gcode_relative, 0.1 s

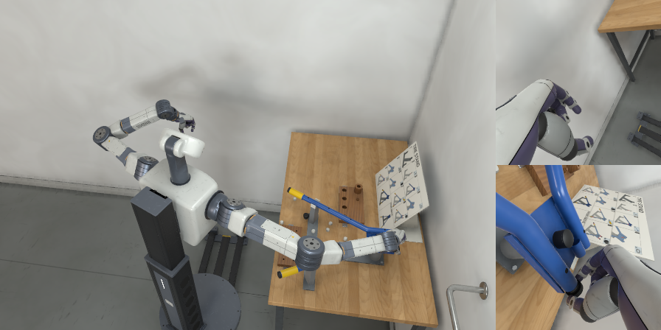R 443 -806 944, 21 -46 -86, 91 42 0, 11, tips 14 29 124, 15 65 125, 6 45 63, -10 43 56, -22 42 51. L 441 320 1083, 0 0 -100, -99 15 0, 24, tips 15 -19 124, 15 -74 125, 6 -43 74, -10 -40 66, -21 -39 60. Base. Camera -718 -882 2425, 58 42 -70, 56 -83 -3

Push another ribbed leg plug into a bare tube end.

T1 G91 G1 X-1.7 Y4.1 Z-0.1 A0.0 B0.0 C0.0 S0.0
T2 G91 G1 X0.0 Y0.0 Z0.0 A0.0 B0.0 C0.0 S24.3
